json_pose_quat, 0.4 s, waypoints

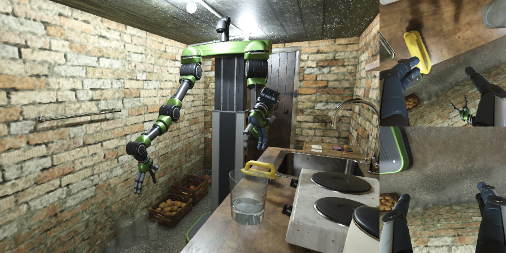R 600 -221 804, 0 0 -100, 100 0 0, 126, tips 0 -75 146, 12 74 147, -12 74 147. L 554 333 1080, 24 -2 -97, 89 -40 23, 89, tips 0 54 146, 12 -53 147, -12 -53 147. Camera 1546 558 1326, -87 -47 -16, -47 88 -1
{"right": {"position": [0.600, -0.221, 0.804], "rotation": [0.001, -0.707, -0.707, 0.001], "gripper": 0.126, "thumb": [0.000, -0.075, 0.146], "index": [0.012, 0.074, 0.147], "middle": [-0.012, 0.074, 0.147]}, "left": {"position": [0.554, 0.333, 1.080], "rotation": [0.074, 0.832, 0.541, 0.095], "gripper": 0.089, "thumb": [0.000, 0.054, 0.146], "index": [0.012, -0.053, 0.147], "middle": [-0.012, -0.053, 0.147]}}

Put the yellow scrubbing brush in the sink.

{"right": {"rotation": [0.000, -0.707, -0.707, 0.000]}, "left": {"position": [0.484, 0.356, 1.051], "rotation": [0.079, 0.714, 0.693, 0.063], "gripper": 0.090}}
